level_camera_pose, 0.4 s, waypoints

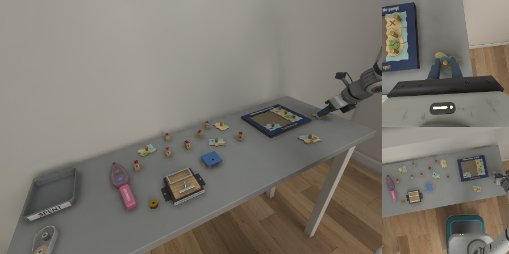R 540 442 733, -23 81 53, 92 0 39, 24. Camera 465, -5 53 84, 100 9 0
R635611433477581553592500539024

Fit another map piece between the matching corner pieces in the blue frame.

R635611433477581553592500539002
